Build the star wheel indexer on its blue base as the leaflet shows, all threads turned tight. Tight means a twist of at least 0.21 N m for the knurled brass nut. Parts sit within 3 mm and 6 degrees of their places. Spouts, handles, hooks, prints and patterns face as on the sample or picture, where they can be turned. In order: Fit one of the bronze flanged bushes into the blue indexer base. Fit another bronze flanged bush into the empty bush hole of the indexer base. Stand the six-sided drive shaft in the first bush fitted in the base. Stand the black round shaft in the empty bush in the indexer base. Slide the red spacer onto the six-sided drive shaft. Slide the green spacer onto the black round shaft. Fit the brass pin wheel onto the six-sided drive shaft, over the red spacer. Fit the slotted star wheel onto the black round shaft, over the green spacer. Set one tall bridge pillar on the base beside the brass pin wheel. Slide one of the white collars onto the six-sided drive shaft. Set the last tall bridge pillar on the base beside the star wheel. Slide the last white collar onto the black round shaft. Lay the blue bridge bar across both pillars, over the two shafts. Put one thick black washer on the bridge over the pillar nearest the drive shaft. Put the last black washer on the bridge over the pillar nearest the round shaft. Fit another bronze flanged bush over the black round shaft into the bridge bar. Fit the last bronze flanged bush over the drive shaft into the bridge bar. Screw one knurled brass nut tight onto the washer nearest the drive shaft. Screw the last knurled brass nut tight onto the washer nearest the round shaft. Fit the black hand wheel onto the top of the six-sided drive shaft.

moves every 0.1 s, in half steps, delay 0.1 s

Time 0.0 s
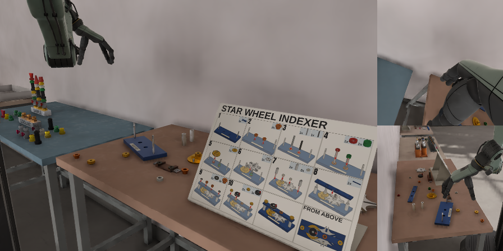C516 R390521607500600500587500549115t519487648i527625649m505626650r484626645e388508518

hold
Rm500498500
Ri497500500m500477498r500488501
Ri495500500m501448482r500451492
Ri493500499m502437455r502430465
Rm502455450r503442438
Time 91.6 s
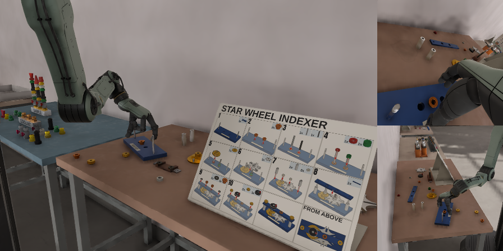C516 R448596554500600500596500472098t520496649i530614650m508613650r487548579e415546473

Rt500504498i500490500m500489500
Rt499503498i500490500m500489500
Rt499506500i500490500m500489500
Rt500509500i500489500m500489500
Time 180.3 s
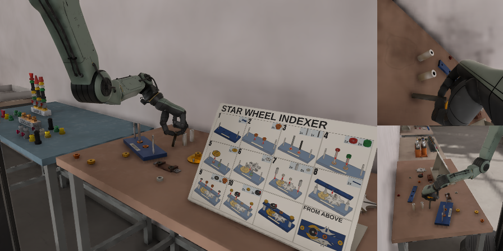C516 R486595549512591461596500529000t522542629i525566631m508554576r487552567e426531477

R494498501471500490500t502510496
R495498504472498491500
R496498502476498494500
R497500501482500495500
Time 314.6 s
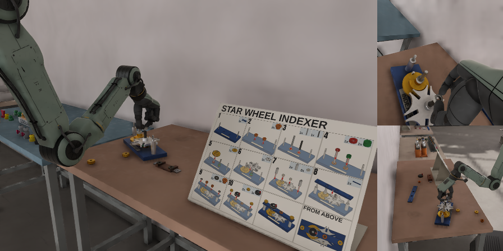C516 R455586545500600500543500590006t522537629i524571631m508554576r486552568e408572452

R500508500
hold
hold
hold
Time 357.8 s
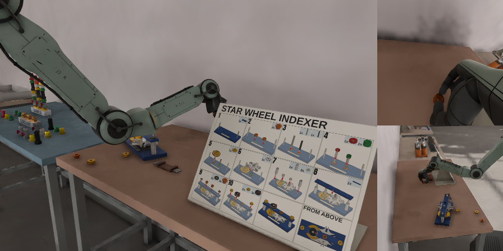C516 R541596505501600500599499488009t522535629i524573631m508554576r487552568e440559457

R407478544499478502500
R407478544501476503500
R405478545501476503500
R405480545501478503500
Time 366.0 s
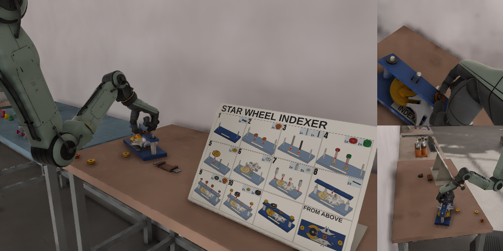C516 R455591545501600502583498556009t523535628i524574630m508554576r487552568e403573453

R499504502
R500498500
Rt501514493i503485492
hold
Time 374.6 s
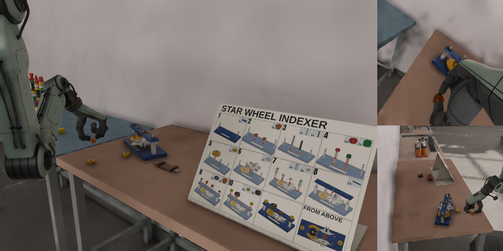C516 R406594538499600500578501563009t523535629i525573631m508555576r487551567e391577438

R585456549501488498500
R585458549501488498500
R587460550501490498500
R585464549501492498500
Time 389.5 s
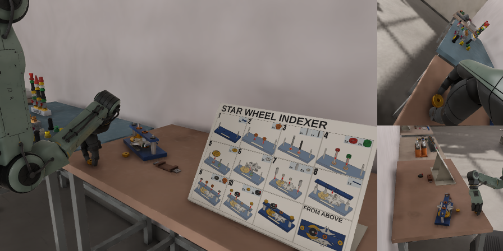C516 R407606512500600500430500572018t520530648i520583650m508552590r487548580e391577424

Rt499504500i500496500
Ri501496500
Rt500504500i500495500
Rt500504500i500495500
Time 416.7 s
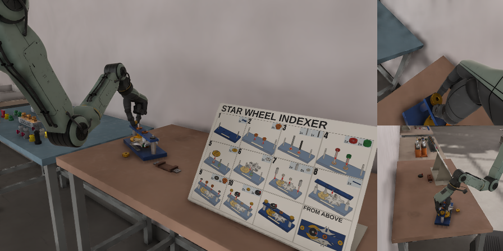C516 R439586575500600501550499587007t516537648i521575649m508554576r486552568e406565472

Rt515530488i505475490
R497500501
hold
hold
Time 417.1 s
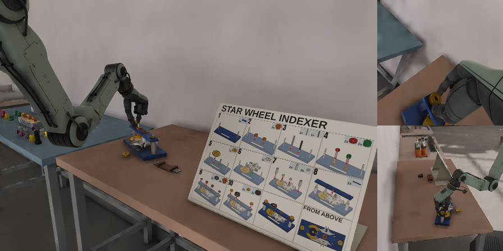C516 R440586574501600501550499587007t519538648i524575649m508554576r486552568e406565471

Ri502474490
Rt510525491i501477491
Rt504511497i500491497
Rt499500500i501501500
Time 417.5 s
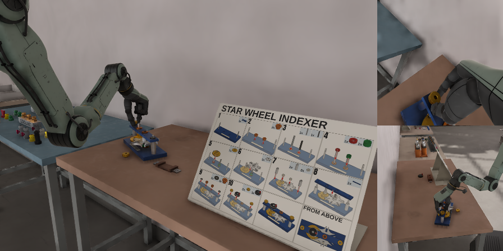C516 R440586574501600500550499586006t520538648i521574649m508554576r486552568e406565471

Rt499499500i502502500
Ri501501500
Rt502500500i501500500
Rt503499500i501502500
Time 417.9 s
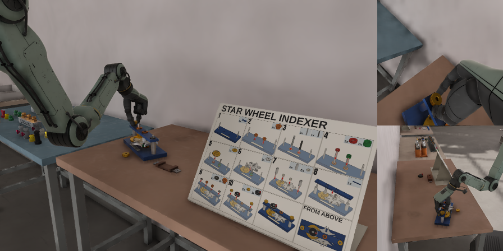C516 R439586575500600501550499587011t517535648i523577649m508554576r486552568e406565472

R497500501t504498499i501503500
Rt503498499
Ri500501500
Ri500499500
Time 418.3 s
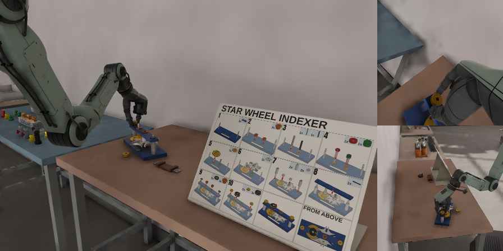C516 R439586575500600500550500587015t520532647i524579649m508554576r486552568e406565472

Rt500501500i500498500
hold
Rt499501501
Rt500496501i498502500m500499507r500498506
Rt500501500i497500500m500499512r501497511
R493498503t500499501i497503501m500500508r501499507
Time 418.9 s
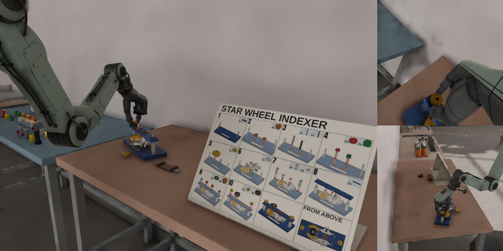C516 R439586575500600500550500587015t520531648i522579649m508552583r486549574e406565472

R487496506499500502500m499500507r500499506
R488498504m499500503r500499503
hold
Rm500500501
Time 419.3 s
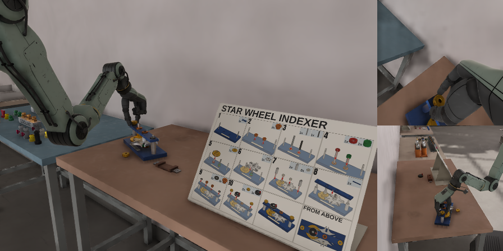C516 R437585576500600500550500587017t520531649i521581650m508552589r486548579e405565473

R500498500
hold
hold
Rt500504500i500496500
Rt500506500i500494500
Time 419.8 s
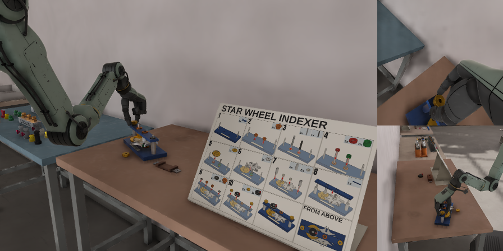C516 R437585576499600500550500587017t520531649i521581650m508552590r487548579e405565473

Rt500506500i501493500
Rt499502500i500496500
Rt500510497i501489497m500500499r500500499
Rt502522493i503478492m500500496r500500497
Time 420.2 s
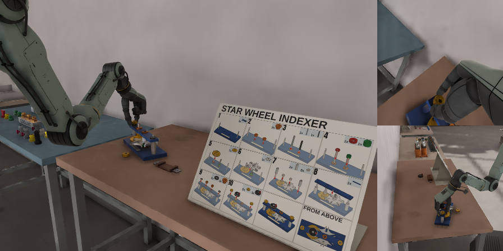C516 R437585576499600500550500587010t520535649i521577651m508552589r487548579e405565473

Rt504532488i506468487r500500496
Rt503531488m500500496r500500496
Rt503532488i506469487m500500496r500500497
R502500497498500499500t501530489m500500496r500500497
Rt500528489m500500496r500501497
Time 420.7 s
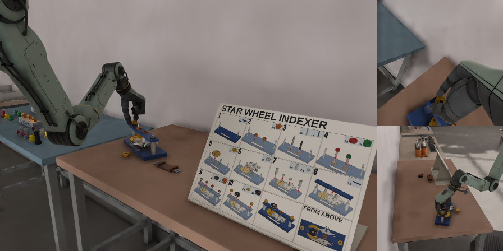C516 R436585576499600500549500587004t522540648i521573650m508553584r487548574e405565473

R509498494
Rm500500496r500501497
R509500494500508500500
R511500495500524500500m500500497r500501497
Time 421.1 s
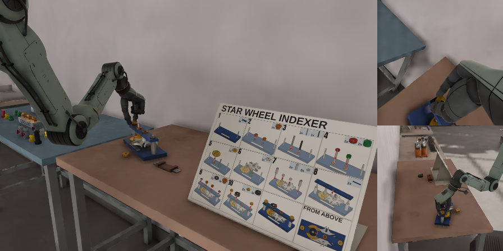C516 R435585576500600500549501587003t522540648i521573650m508553580r487549571e405565473

R511500495500536500500m500501498
R510500492498540499500
R511500491498534499500t499526490m500501499r500502499
R513498487498520499500t499522491
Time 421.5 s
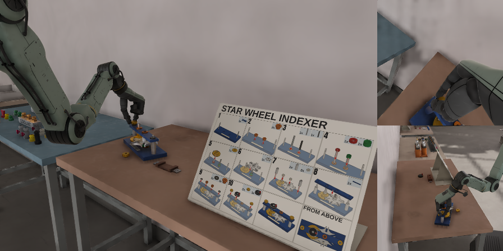C516 R435585577499600500567500574000t525546646i522570649m508553576r487550568e403564475

hold
Rt495513494i504477490
R509498482
R507498486t494513494
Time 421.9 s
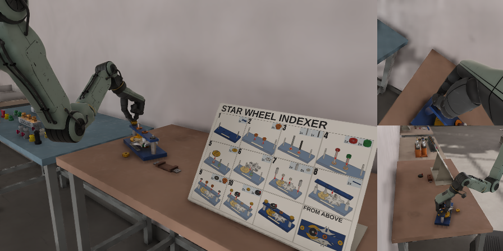C516 R436585578499600500573500569000t529556643i523566648m508554576r487552567e402563476

R500500493t493514494i502475488
R496500499t489487506i496506502m500499506r500498506
R493500503t490490505m500499514r500496512
R495500504t491493504i498505501r500497511
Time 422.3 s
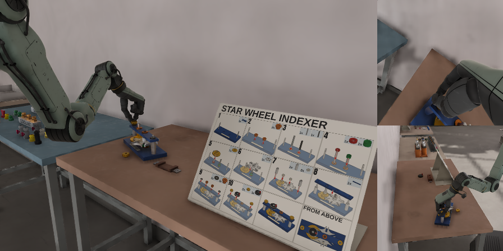C516 R435585578499600500573500568000t528555644i523568649m508553577r487551569e402563477

Rt494500501
R499500502t497502501
Rt498507497i501490497m500500499r500500499
R502500497t501518492i504478492m500499496r500500497
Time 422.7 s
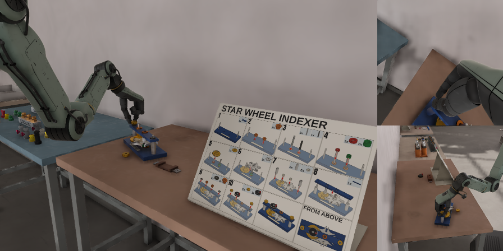C516 R434585579499600500573501568000t521549649i521573650m508553590r487548580e402562478

Rt502528486i505470487r500500496
R503500499m500500496r500500496
R500500500t501525488i503477489m500500496r500500497
Ri503478489m500500496r500500497
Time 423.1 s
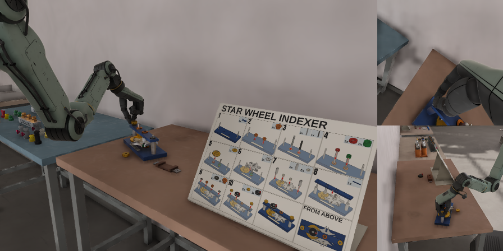C516 R434585579499600500573501568000t522552647i524564648m508552586r487548576e401563477

Rt502524488m500500496r500501497
Rt502523487i505479489m500500496r500501497
Ri505480489m500500496r500501497
R503498499t502522488i504481490
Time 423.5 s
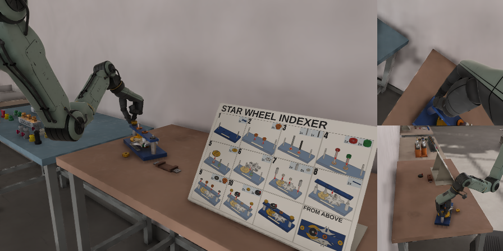C516 R434585579499600500573501568000t521551646i522564648m508552580r487549571e401563477

R501488498t500510493i503492495m500500501r500500501
R501476498t499488500i500511502m500500506r500499506
R500466493500494500500t498473502i498525504m500498507r500498508
R498462484500488500500t498472503i497525504m500500509r500499507
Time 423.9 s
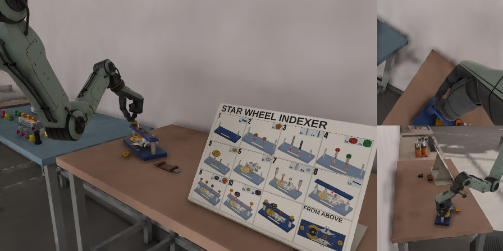C516 R434583579500600500573501568000t521549645i524566647m508552581r487549572e402562478

R497468465500480500500t499483502i498514502r500500504
R494480443500474500500t500495501i499503500
R495496427500470500500t500500501i499498500
R495506417499466502500t500502500
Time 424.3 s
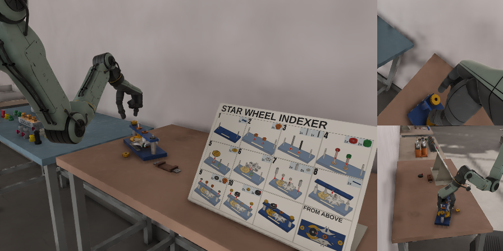C516 R433576569500600500560500580028t519523648i520589651m508552589r487548579e403567470

R498516415499464502500t500502500
R499522418499464502500t500502500i500499499
R501528422499466502500
R503534423500466500500
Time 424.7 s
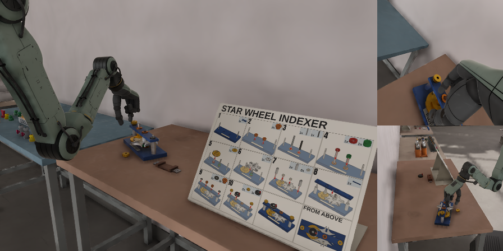C516 R433579553500600500540500592025t520525648i520587651m508552589r487548579e403572457

R508542426500466500500t500501500
R512546431499466502500i500499500
R514550442497468501500
R517552456497472501500
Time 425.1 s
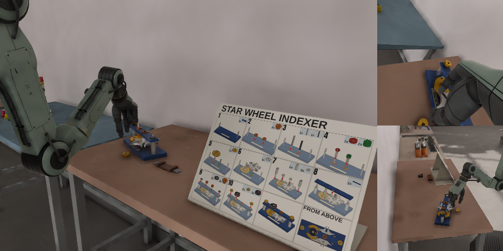C516 R435589535500600501512499599024t520526648i520586650m508552589r487548579e400576439

R515548474499476502500
R512538486500482500500t500501500i500499500
R507528493500488500500
R504518498500492500500
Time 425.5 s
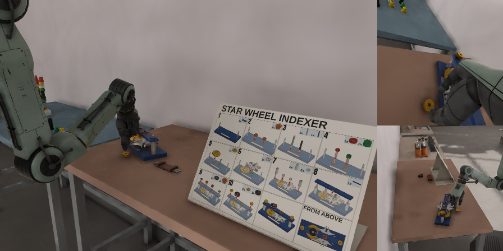C516 R437598530500600500496500600023t520527648i520586650m508552589r487548579e399577436

hold
Ri499499500
hold
hold
R494506498
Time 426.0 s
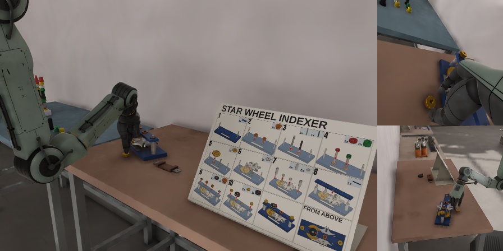C516 R438600530500600500492500600022t520527648i520585650m508552589r487548579e399577436

R488512500
R491520499
R497526501
R500524500
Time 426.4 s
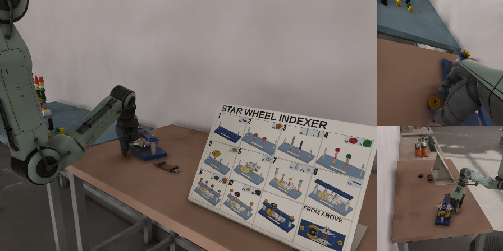C516 R436603530500600500492500600022t520527648i520585650m508552589r487548579e398577434

R500514500
R501508498
hold
Rm499500500
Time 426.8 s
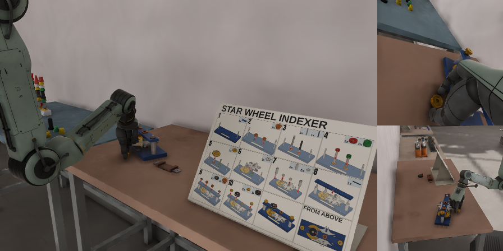C516 R436606530500600501492499600022t520527648i520585650m508552589r487548579e397577433

R500504500
hold
hold
Rm500501501
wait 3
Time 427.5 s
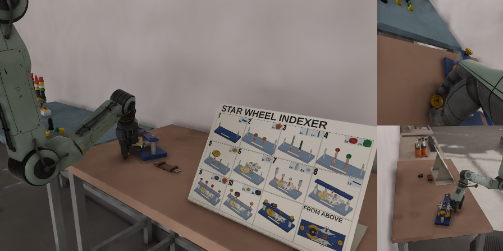C516 R436606530500600501492499600022t520527648i520585650m508553590r487548579e397577433

R500498500497496501500
R500494500497490501500
R502494501499480502500
R500496500500468500500
R500498500500462500500
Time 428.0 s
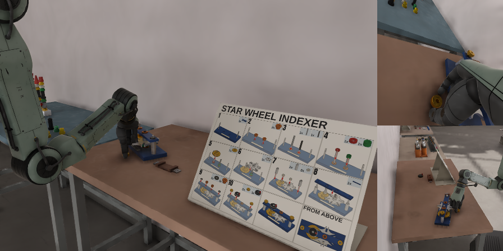C516 R436605530500600500484500599022t520527648i520585650m508553590r487548579e399577435

R500502500500462500500
R502502501500462500500
R500504500499462502500
R500504500499464502500
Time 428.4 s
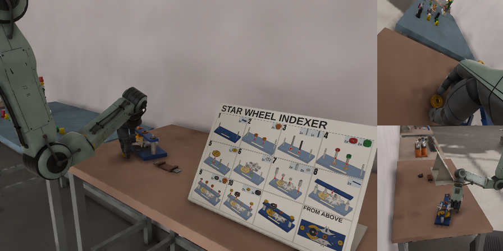C516 R436605530500600500453500588022t520527648i520585650m508553590r487548579e405575442

R500506500500468500500
R500504500500480500500
hold
hold
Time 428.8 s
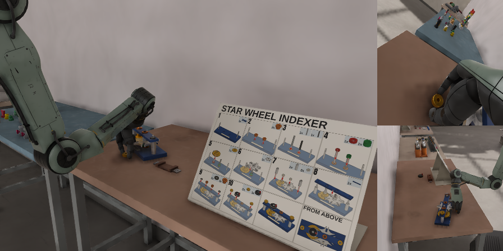C516 R436606530500600500437500578022t520527648i520585650m508553590r487548579e408574445

Ri500498500
Rt500504500i501495500
Ri501495500
Ri501494500
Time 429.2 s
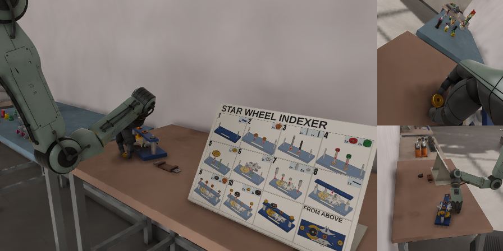C516 R436606530500600500437500578019t520529648i520582650m508553590r487548579e408574445

Rt499503500i500495500m500500499
R500500500t499503500i500495500
Rt500503500i500494500
Rt500501500i500497499
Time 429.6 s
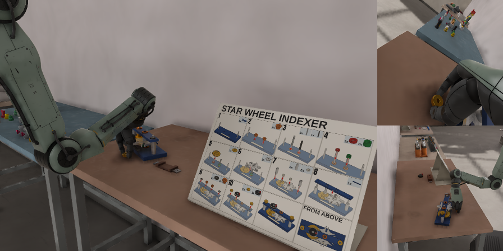C516 R436606530500600500437500578013t519532648i521577651m508553589r487548579e408574445

Rt501505499i501493498m500500498r500500499
Rt502511497i502490496m500500496r500500496
Rt502513497i502489497
Rt502513497i502488497m500500496r500500496
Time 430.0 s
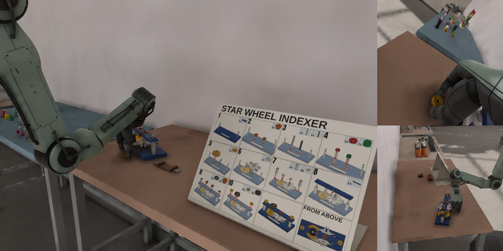C516 R436606530500600500437500578012t519533648i521574650m508553586r487548577e408574445

Rm500500496r500500497
Rt501512497m500500496r500500497
Rm500500496r500501497
R500498500
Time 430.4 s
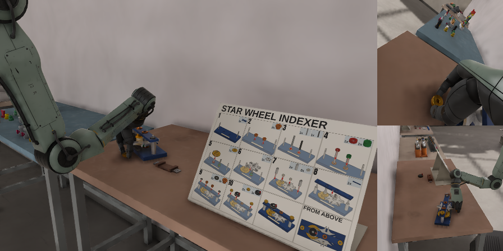C516 R436606530500600500437500578011t519533648i521574650m508553582r487548573e408574445

R500492500t502512497m500500497r500501497
R500484500m500500497r500501497
R500476500500502500500
R503468499500506500500m500501497r500501498
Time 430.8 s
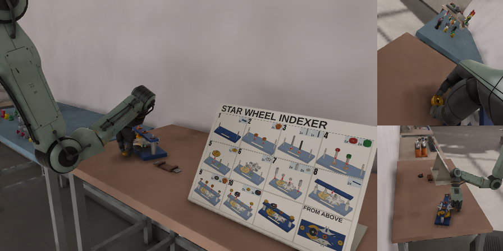C516 R436604530500600500437500578011t519533648i521575650m508553578r487550569e408574446

R510456499500512500500
R520446499500520500500
R537436498500526500500
R552432494499530502500
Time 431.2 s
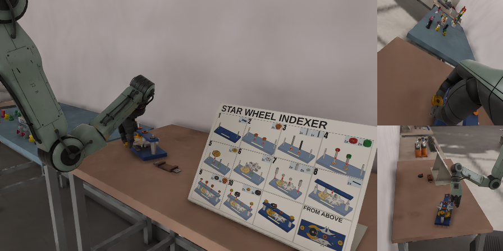C516 R439593529500600500447500585012t519534648i521575650m508554575r487551568e410574447

R564436494499532502500
R569442493498532499500
R567452494498528499500
R561464495500524500500
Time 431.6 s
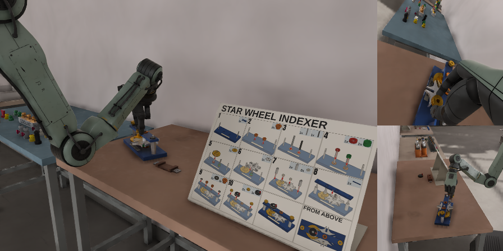C516 R453579528500600500468500595012t519534648i521575650m508554575r487551568e417571450

R552480494500520500500
R539492495498516499500
R523502498499510497500
R510510499501506498500
